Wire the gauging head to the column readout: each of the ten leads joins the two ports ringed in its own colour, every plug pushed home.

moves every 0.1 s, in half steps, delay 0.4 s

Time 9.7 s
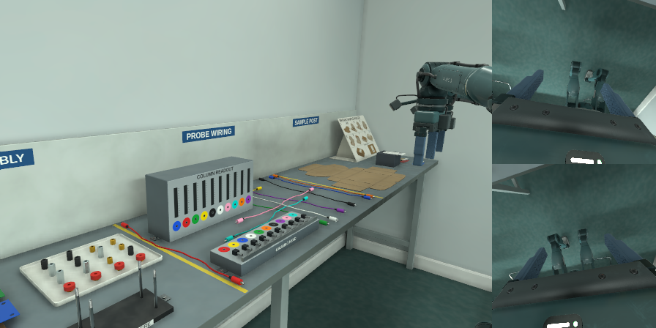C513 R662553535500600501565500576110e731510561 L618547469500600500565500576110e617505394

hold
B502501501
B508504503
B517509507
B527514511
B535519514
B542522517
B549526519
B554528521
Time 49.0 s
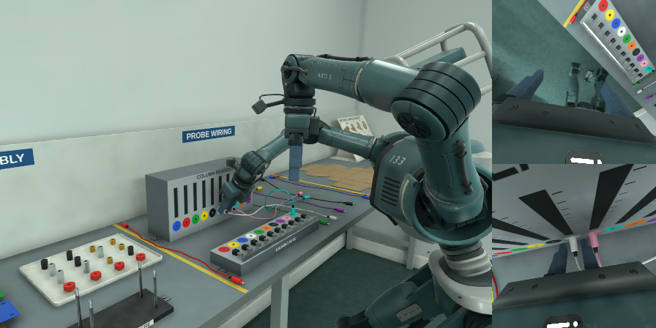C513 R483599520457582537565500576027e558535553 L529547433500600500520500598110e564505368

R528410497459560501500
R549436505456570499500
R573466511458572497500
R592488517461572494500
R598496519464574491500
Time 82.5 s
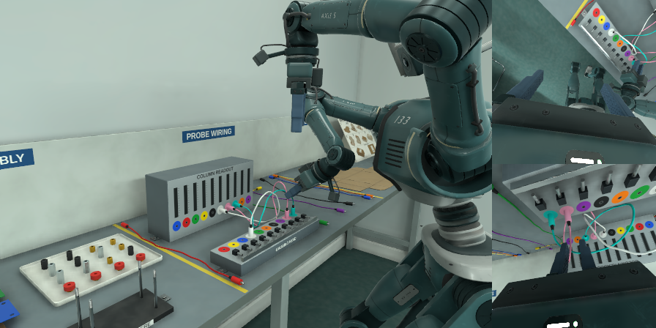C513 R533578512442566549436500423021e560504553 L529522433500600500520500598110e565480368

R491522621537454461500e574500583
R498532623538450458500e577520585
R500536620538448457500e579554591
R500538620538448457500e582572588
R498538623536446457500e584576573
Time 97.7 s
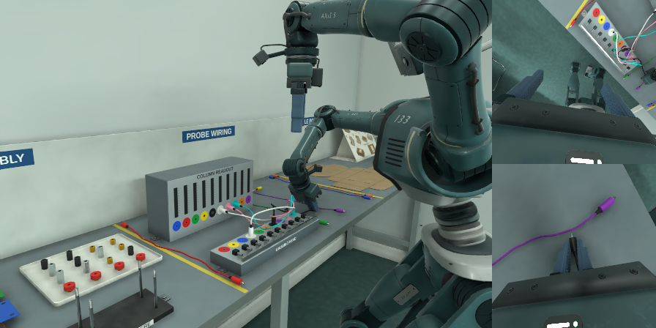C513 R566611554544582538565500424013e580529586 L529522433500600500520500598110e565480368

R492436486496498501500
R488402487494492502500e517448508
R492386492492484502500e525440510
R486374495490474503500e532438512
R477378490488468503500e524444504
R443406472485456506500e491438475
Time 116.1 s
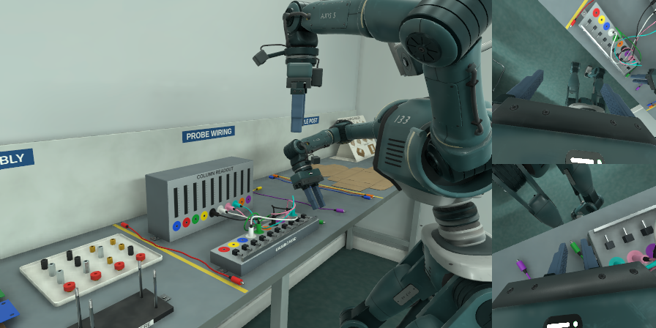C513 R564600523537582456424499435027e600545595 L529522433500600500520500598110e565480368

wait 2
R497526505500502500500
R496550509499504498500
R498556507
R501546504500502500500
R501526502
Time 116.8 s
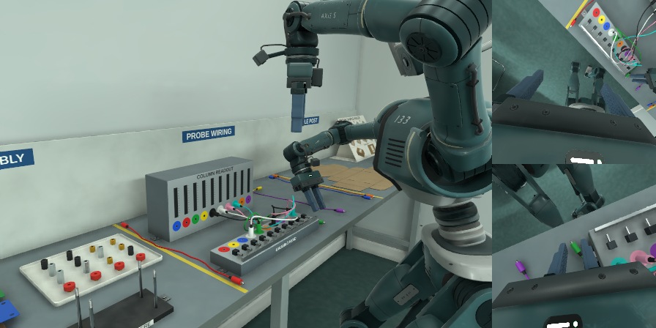C513 R564601523536582456423499436027e600545595 L529522433500600500520500598110e565480368

R500508500
hold
R500500500500500500473
hold
R500500500
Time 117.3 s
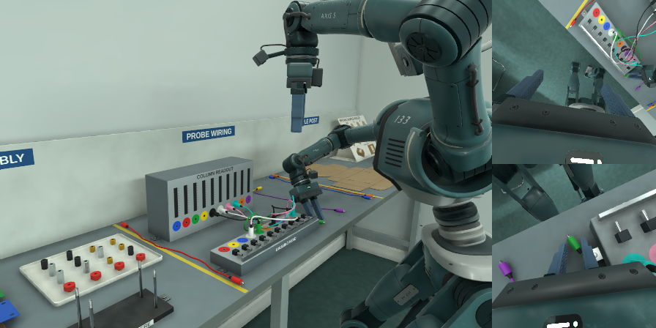C513 R563612524536582455422500437027e600549594 L529522433500600500520500598110e565480368

hold
hold
hold
hold
hold
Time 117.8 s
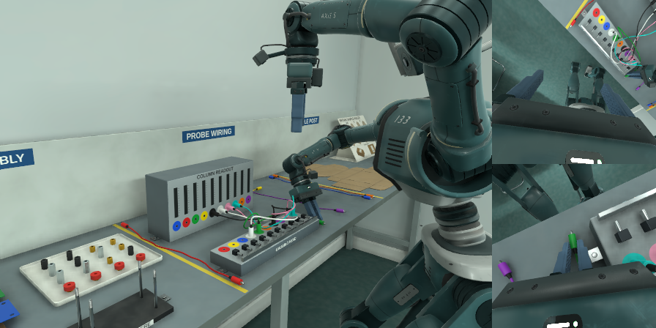C513 R563612524536582455422500437013e600549594 L529522433500600500520500598110e565480368

R503468497501498502500
R507432494499494504500
R519406485499486513500
R534398474497476519500
R544390463497466526500
R539390460498460530500e485458500
R506406461499448535500e453458488
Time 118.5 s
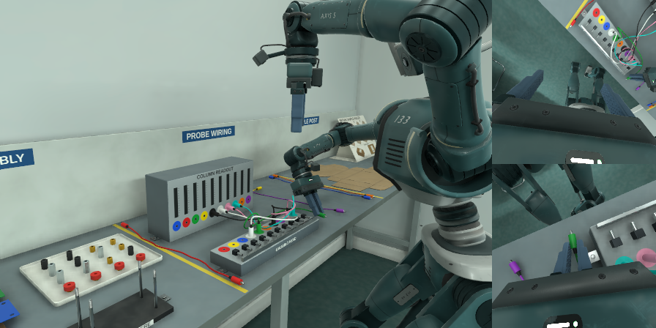C513 R565600523534583457425496434013e602545596 L529522433500600500520500598110e565480368

R467430463501436541500e424472471
R427460468503428543500e407482455
R399486472506424544500
R385498475507422542500
R384502476510422539500
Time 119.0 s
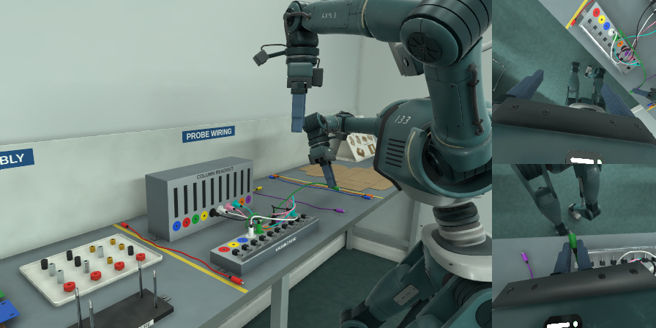C513 R569575513523592468463478410013e594535594 L529522433500600500520500598110e565480368

R382500478514420536500
R382498478518420535500
R382498478520420530500
R382498476524420527500
R382500478527418524500
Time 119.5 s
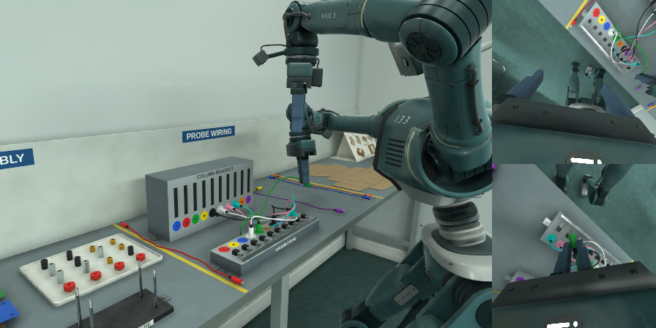C513 R540572506506599487538486408013e571532578 L529522433500600500520500598110e565480368

R382498478529420521500
R380498479534420518500
R382496478537420515500
R380496479541420512500
R383498480542424509500
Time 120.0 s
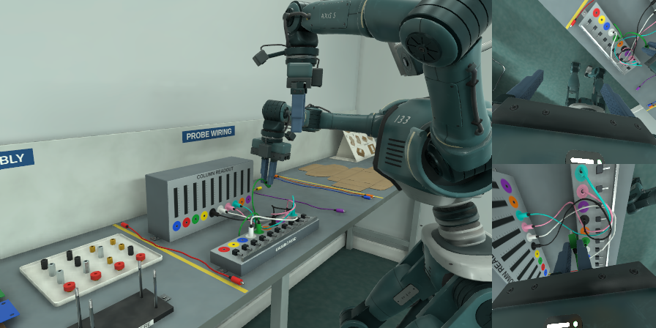C513 R511571500487599507589515457013e558527559 L529522433500600500520500598110e565480368

R391514482545424506500
R409538485548426501500
R440576493548432500500
R469606502545442498500
R488608508534458497500
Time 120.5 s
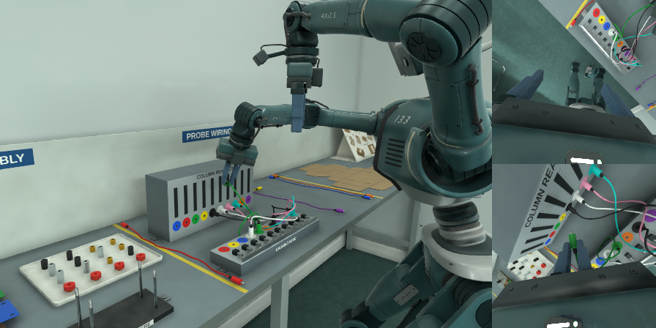C513 R482571494468591526592523532013e550522534 L529522433500600500520500598110e565480368

R491590506524472498500
R493572506512486499500
R495558505504494499500
R497534505
R499512502
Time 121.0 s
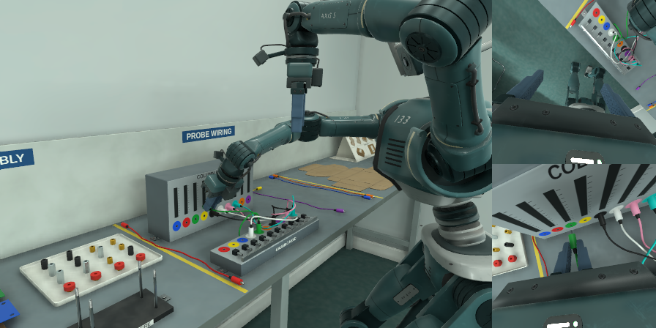C513 R473593494455580539568502574013e549533524 L529522433500600500520500598110e565480368

hold
R500500500
hold
hold
hold
hold
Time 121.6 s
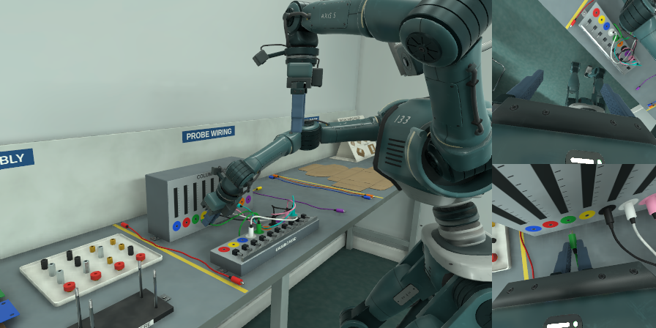C513 R472601495455580539566500576013e550537522 L529522433500600500520500598110e565480368

R486502510
R474502519499500498500
R471502522
R478502516
R481500515
R480500518
R475500523
R472498526501500504500
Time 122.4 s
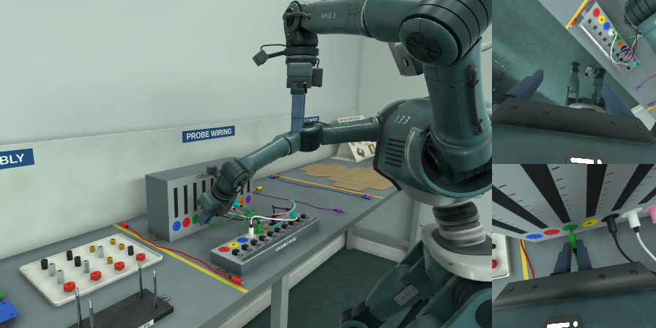C513 R467602498456581539566499575013e550539520 L529522433500600500520500598110e565480368

R474498526
hold
hold
hold
R475498523
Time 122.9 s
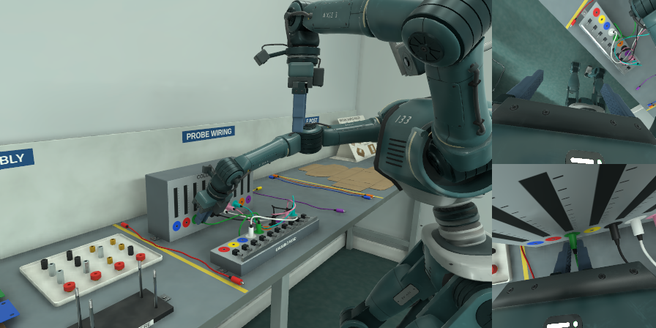C513 R466602499458582538566499575013e550540518 L530522433500600500520500598110e565480368

R472498526
hold
hold
R477498521
hold
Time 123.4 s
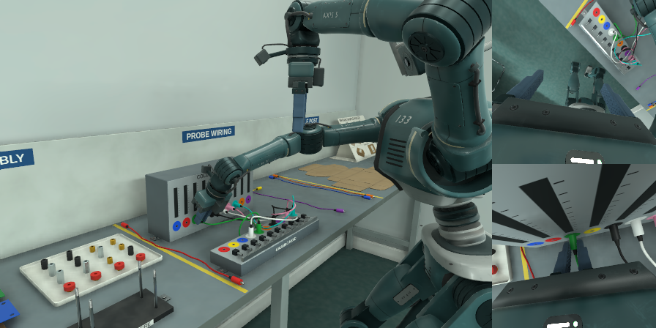C513 R465602500458583538566499575014e550540517 L530522433500600500520500598110e565480368

hold
R488498509
R497498503504500507514
R500498500
hold
hold
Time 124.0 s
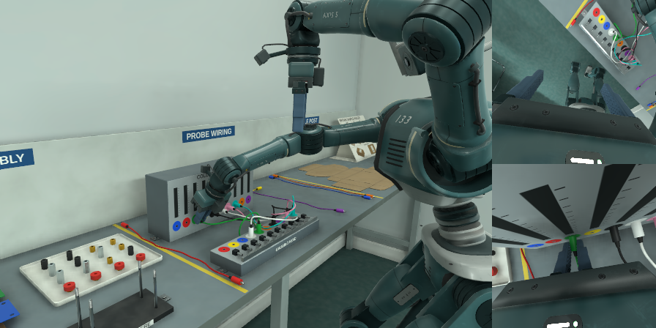C513 R465602500458582538566499575013e550540518 L530522433500600500520500598110e565480368

R501496498
R511478489
R523454479
R530436473
R534428472
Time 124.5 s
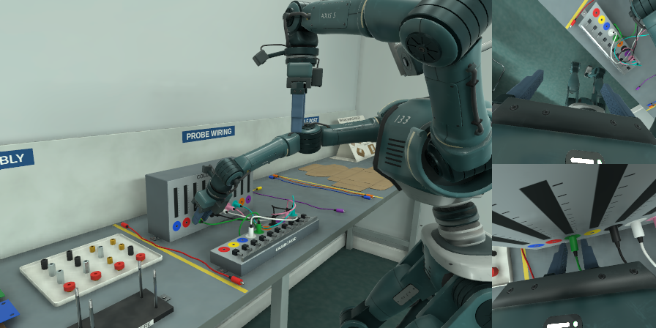C513 R465601500456581539566500575027e550539519 L529522433500600500520500598110e564480368

R538414471
R539402469
R539398467
R537404467
R532420475
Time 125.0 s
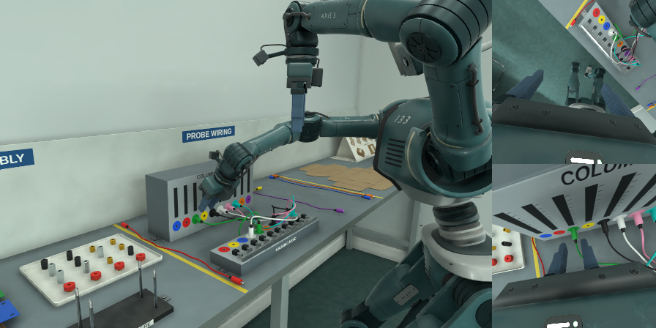C513 R473585493455580539566500575027e549528524 L529522433500600500520500598110e565480368

R524442481
R512470491
hold
R500500500
hold
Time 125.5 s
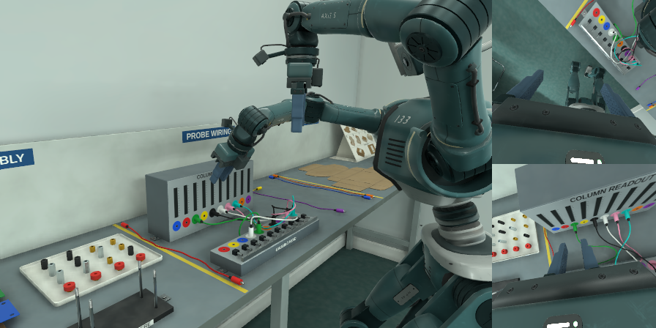C513 R481562486455580539566500575027e551515525 L529522433500600500520500598110e565480368

B501501500
B507505500
B517512500
B525519501
B526519501
B517513500
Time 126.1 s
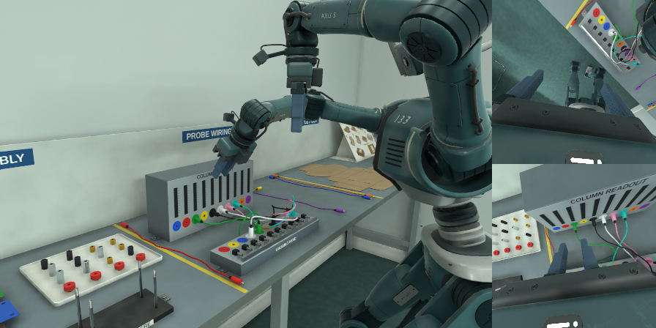C513 R481561485455581539566500575027e550514524 L529522433500600500520500598110e564480367

hold
hold
hold
hold
hold
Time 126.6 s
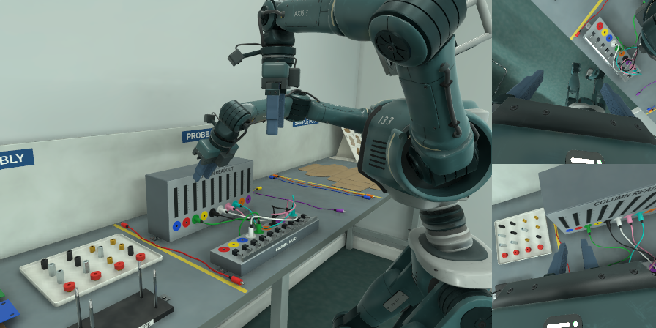C513 R470561480456581539566500575027e539514518 L517522427500600500520500598110e553480362

hold
hold
R503470512500502500494
R508446531498506499500
R521454571493514498500
R534484609491520496500
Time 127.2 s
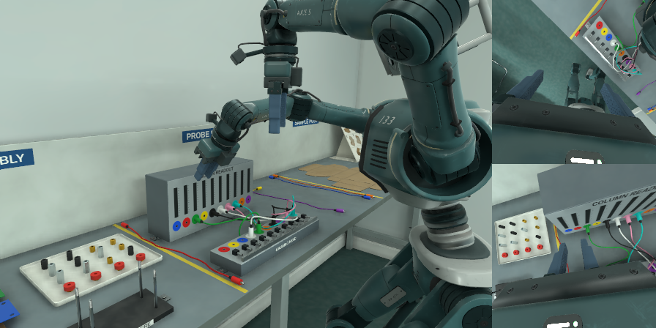C513 R471561480455581539566500575027e540514519 L518522428500600500520500598110e553480362

R539502628491524496500
R540508630491524496500
R541510628493524496500
R541510630492526494500
R541510630492526494500
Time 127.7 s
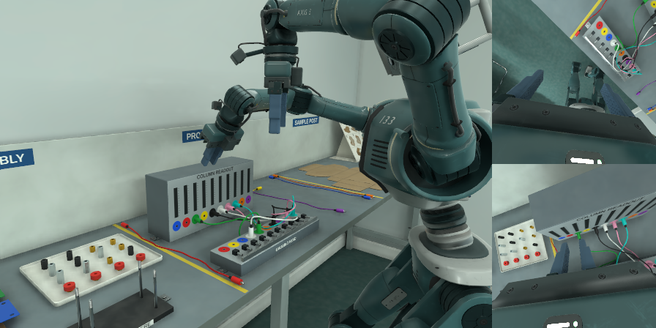C513 R476553497461583540574502568021e543509538 L518522428500600500520500598110e553480362

R540508630493526496500
R540508630495526497500
R540508630495526497500
R539508628496526495500
R539508628496526495500
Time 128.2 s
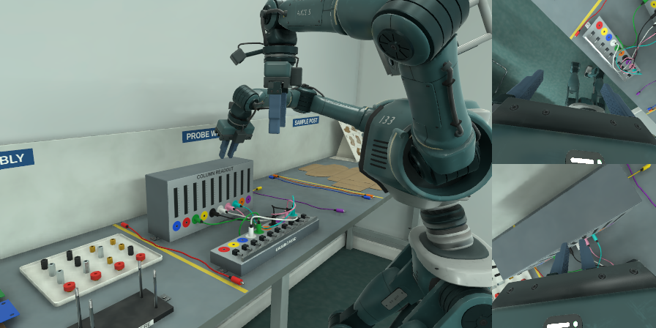C513 R486556530473587540587504550021e555511564 L518522428500600500520500598110e553480362

R539508628497526497500
R540508630497526497500
R539508628499526496500
R539508628499528496500
R539506628501526498500
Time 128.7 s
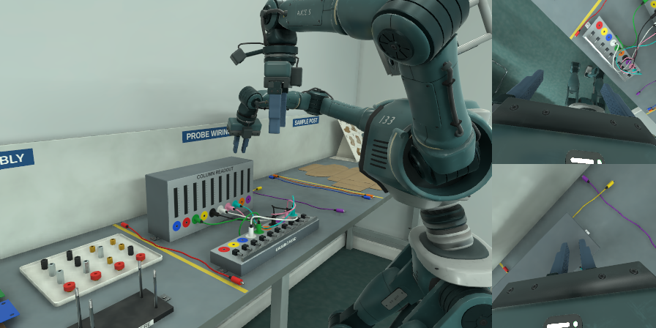C513 R497558564485590541596503528021e571515580 L518522428500600500520500598110e553480362

R539510628501528498500
R539528622503534497500
R535552607505542495500
R526586572507552494500
R515614531511558495500e455534481
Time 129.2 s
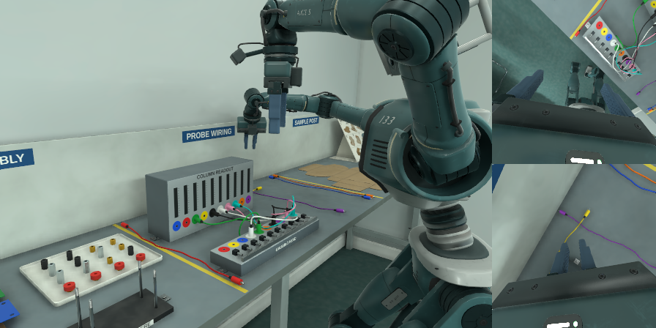C513 R507560598498591542600501504021e583518588 L518522428500600500520500598110e553480362

R508630508515560494500
R506626500517558493500
R506604498515548496500
R505576496514534496500
R504540499508518500500
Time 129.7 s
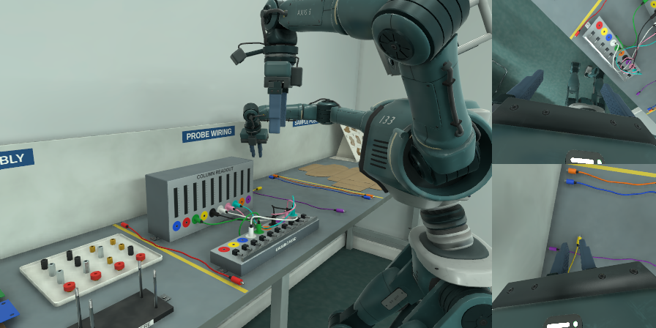C513 R515580617521588543592497461021e576527585 L518522428500600500520500598110e553480362

hold
R498500501
R498498499500498500500
hold
hold
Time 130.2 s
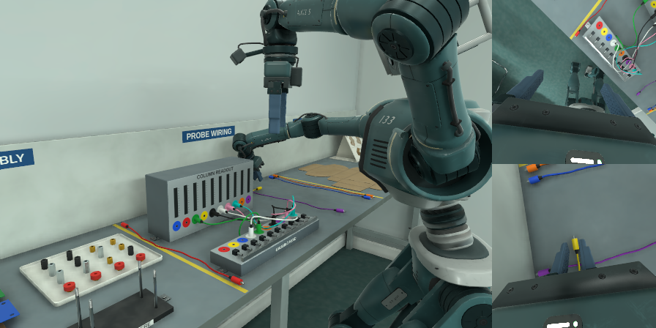C513 R516601617538582543575500434021e566536578 L518522428500600500520500598110e553480362

hold
hold
R503524503
R505546505500502500500
R505554503
R501544502
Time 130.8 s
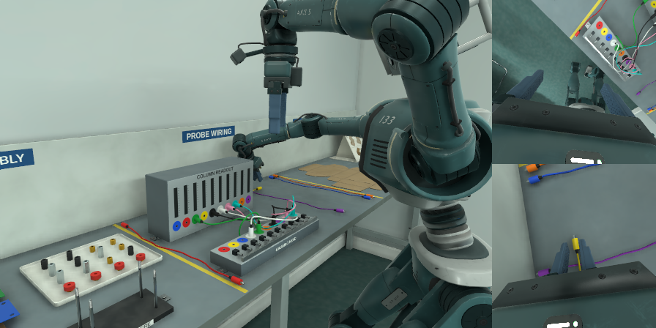C513 R516600617538582543575500434021e566536578 L518522428500600500520500598110e553480362

R500526500
hold
hold
R500498500500500500479
hold
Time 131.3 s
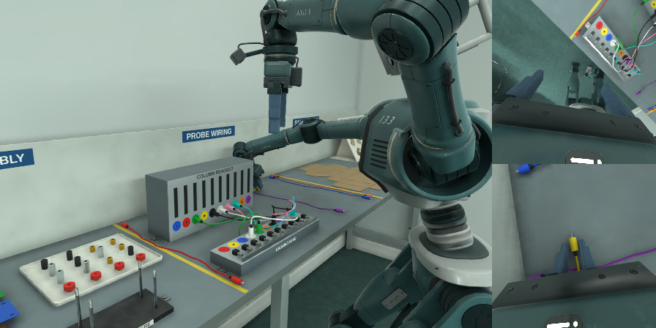C513 R517610618538582543575500433021e564542576 L518522428500600500520500598110e553480362

hold
hold
hold
hold
R501468502498498501500
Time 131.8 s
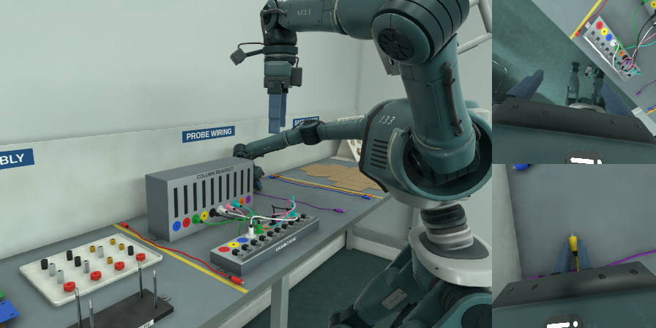C513 R517611618538582543575500433013e564542576 L518522428500600500520500598110e553480362

R497434503493496506500
R494406510484488519500
R492394515475478530500
R489382520471470537500
R484376519470468543500
R482372519471466547500
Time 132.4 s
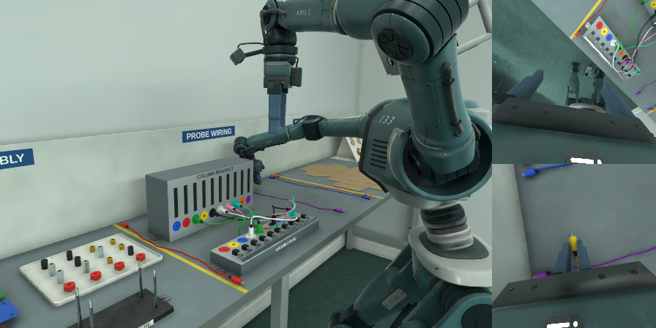C513 R516599619531586540577501437012e570535581 L518522428500600500520500598110e553480362

R483370521476464548500
R483368521479464551500
R483366521481466553500
R485366521486466554500
R485362521488466555500
